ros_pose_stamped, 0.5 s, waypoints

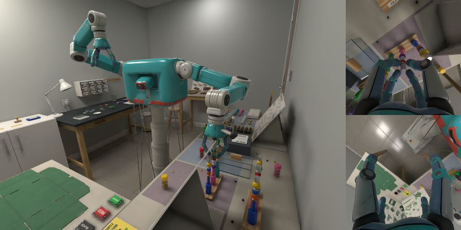R 349 -60 517, 0 0 -100, 0 100 0, 126, tips 0 -73 123, 72 0 123, 0 72 123, -72 0 123. L 377 560 158, 6 -1 -100, 97 24 6, 21, tips 0 17 123, 17 0 123, 0 -17 123, -17 0 123. Base. Camera 935 734 496, -80 -52 -29, -53 85 -5
right_pose: {position: {x: 0.3495, y: -0.0604, z: 0.5175}, orientation: {x: 0.000, y: -1.000, z: 0.000, w: 0.001}}
right_gripper: {position: 0.1261}
right_thumb: {thumb_x: 0.0000, thumb_y: -0.0726, thumb_z: 0.1232}
right_index: {index_x: 0.0724, index_y: 0.0000, index_z: 0.1233}
right_middle: {middle_x: 0.0000, middle_y: 0.0724, middle_z: 0.1233}
right_ring: {ring_x: -0.0724, ring_y: 0.0000, ring_z: 0.1233}
left_pose: {position: {x: 0.3767, y: 0.5600, z: 0.1581}, orientation: {x: 0.616, y: 0.787, z: 0.016, w: 0.028}}
left_gripper: {position: 0.0208}
left_thumb: {thumb_x: 0.0000, thumb_y: 0.0173, thumb_z: 0.1232}
left_index: {index_x: 0.0171, index_y: 0.0000, index_z: 0.1230}
left_middle: {middle_x: 0.0000, middle_y: -0.0169, middle_z: 0.1228}
left_ring: {ring_x: -0.0171, ring_y: 0.0000, ring_z: 0.1233}
base: {forward: 0.0000, left: 0.0000, turn_left: 0.000}

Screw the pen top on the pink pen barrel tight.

right_pose: {position: {x: 0.3494, y: -0.0603, z: 0.5175}, orientation: {x: 0.000, y: -1.000, z: 0.000, w: 0.000}}
left_pose: {position: {x: 0.3770, y: 0.5606, z: 0.1581}, orientation: {x: 0.144, y: 0.989, z: 0.003, w: 0.032}}
left_gripper: {position: 0.0211}
left_thumb: {thumb_x: 0.0000, thumb_y: 0.0172, thumb_z: 0.1233}
left_index: {index_x: 0.0175, index_y: 0.0000, index_z: 0.1232}
left_middle: {middle_x: 0.0000, middle_y: -0.0172, middle_z: 0.1227}
left_ring: {ring_x: -0.0165, ring_y: 0.0000, ring_z: 0.1229}
base: {forward: 0.0000, left: 0.0001, turn_left: 0.000}
